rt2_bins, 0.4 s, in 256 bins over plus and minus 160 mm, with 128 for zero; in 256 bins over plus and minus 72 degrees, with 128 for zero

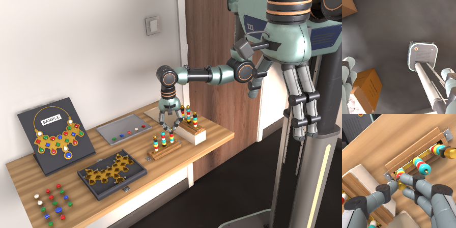R 377 -239 98, -1 0 -100, 98 -20 0, 4, tips 0 -10 145, 12 10 146, -12 12 147. L 349 385 495, 0 0 -100, 0 -100 0, 126, tips 0 75 145, 12 -74 147, -12 -74 147. Base. Camera 630 745 739, -22 -84 -49, -95 29 -8

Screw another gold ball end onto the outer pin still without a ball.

0 129 129 127 128 127 60 255 128 127 129 128 126 127 128 127 128 128 128 128 128 128 128 0 128 128 128 128 128 128 128 128 128 128 128 128
